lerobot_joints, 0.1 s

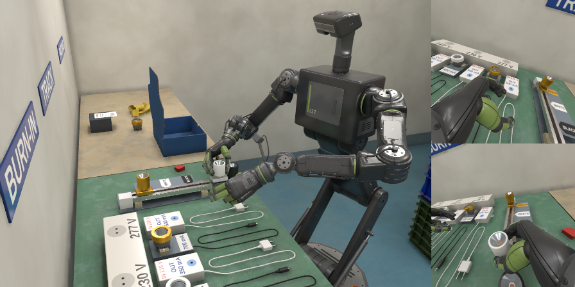R joints 19 33 -28 121 19 -63 87, 515 -118 85, 33 67 -67, 90 -44 0, 37, tips 15 21 124, 23 73 125, 6 74 125, -10 42 56, -22 42 51. L joints 73 37 -83 87 -131 31 -84, 636 49 125, 16 -75 -64, -98 -21 0, 55, tips 15 -12 124, 24 -82 126, 7 -82 126, -10 -41 66, -21 -39 60. Torso joints 438. Base. Camera 1221 819 714, -54 -74 -40, -81 59 0
{"right_j1.pos": 19.1, "right_j2.pos": 33.1, "right_j3.pos": -27.7, "right_j4.pos": 120.9, "right_j5.pos": 19.0, "right_j6.pos": -63.4, "right_j7.pos": 86.7, "right_grip.pos": 39, "right_thumb_x.pos": 15.0, "right_thumb_y.pos": 20.9, "right_thumb_z.pos": 123.9, "right_index_x.pos": 23.5, "right_index_y.pos": 72.5, "right_index_z.pos": 125.5, "right_middle_x.pos": 6.2, "right_middle_y.pos": 74.2, "right_middle_z.pos": 124.9, "right_ring_x.pos": -10.1, "right_ring_y.pos": 42.3, "right_ring_z.pos": 55.9, "right_little_x.pos": -22.1, "right_little_y.pos": 42.2, "right_little_z.pos": 50.8, "left_j1.pos": 73.2, "left_j2.pos": 36.8, "left_j3.pos": -82.6, "left_j4.pos": 87.1, "left_j5.pos": -130.6, "left_j6.pos": 31.5, "left_j7.pos": -84.4, "left_grip.pos": 57, "left_thumb_x.pos": 15.0, "left_thumb_y.pos": -11.9, "left_thumb_z.pos": 124.4, "left_index_x.pos": 23.6, "left_index_y.pos": -81.9, "left_index_z.pos": 125.9, "left_middle_x.pos": 6.6, "left_middle_y.pos": -81.8, "left_middle_z.pos": 125.5, "left_ring_x.pos": -9.8, "left_ring_y.pos": -40.7, "left_ring_z.pos": 65.8, "left_little_x.pos": -21.1, "left_little_y.pos": -38.6, "left_little_z.pos": 59.8, "t1.pos": 438.2, "forward.pos": 0.0, "left.pos": 0.0, "turn_left.pos": 0.0}

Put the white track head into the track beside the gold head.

{"right_j1.pos": 19.6, "right_j2.pos": 33.1, "right_j3.pos": -27.7, "right_j4.pos": 120.0, "right_j5.pos": 19.4, "right_j6.pos": -63.0, "right_j7.pos": 86.3, "right_grip.pos": 24, "right_thumb_x.pos": 17.1, "right_thumb_y.pos": 40.2, "right_thumb_z.pos": 119.8, "right_index_x.pos": 22.4, "right_index_y.pos": 62.6, "right_index_z.pos": 123.8, "right_middle_x.pos": 6.0, "right_middle_y.pos": 64.1, "right_middle_z.pos": 122.5, "right_ring_x.pos": -10.2, "right_ring_y.pos": 42.5, "right_ring_z.pos": 55.7, "right_little_x.pos": -21.6, "right_little_y.pos": 41.8, "right_little_z.pos": 51.0, "left_j1.pos": 73.2, "left_j2.pos": 36.8, "left_j3.pos": -82.6, "left_j4.pos": 87.1, "left_j5.pos": -130.6, "left_j6.pos": 31.5, "left_j7.pos": -84.4, "left_grip.pos": 57, "left_thumb_x.pos": 15.1, "left_thumb_y.pos": -12.1, "left_thumb_z.pos": 124.4, "left_index_x.pos": 23.6, "left_index_y.pos": -82.6, "left_index_z.pos": 125.9, "left_middle_x.pos": 6.5, "left_middle_y.pos": -82.8, "left_middle_z.pos": 125.5, "left_ring_x.pos": -9.8, "left_ring_y.pos": -40.7, "left_ring_z.pos": 65.8, "left_little_x.pos": -20.9, "left_little_y.pos": -38.6, "left_little_z.pos": 59.9, "t1.pos": 438.2, "forward.pos": -0.1, "left.pos": 0.0, "turn_left.pos": 0.0}
